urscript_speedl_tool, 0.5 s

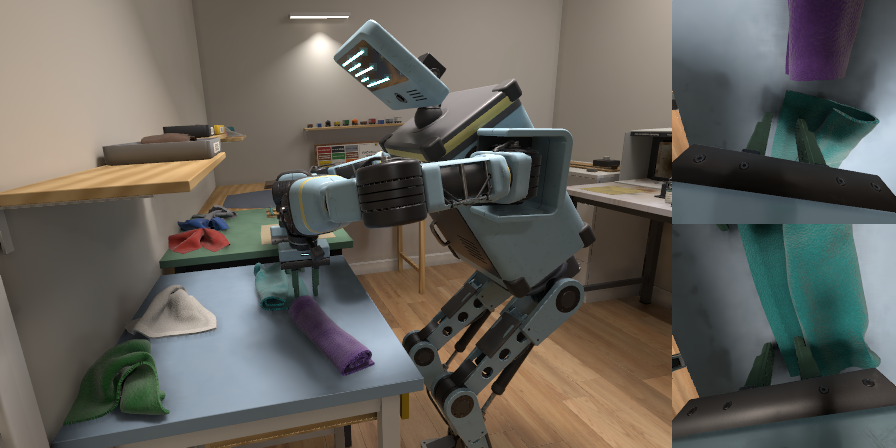R -133 381 1006, 4 98 -21, -98 0 -19, 29. L -90 381 853, -3 99 11, -98 -1 -19, 32. Base. Camera 1162, -1 25 97, 100 5 0

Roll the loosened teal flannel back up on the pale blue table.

speedl(in_tool([-0.002, 0.001, 0.007, 0.00, 0.00, 0.00]), a=5) # right
rq_move(187) # right
speedl(in_tool([0.001, -0.001, 0.007, 0.00, 0.00, 0.00]), a=5) # left
rq_move(180) # left
set_base([0.000, 0.000, 0.000])
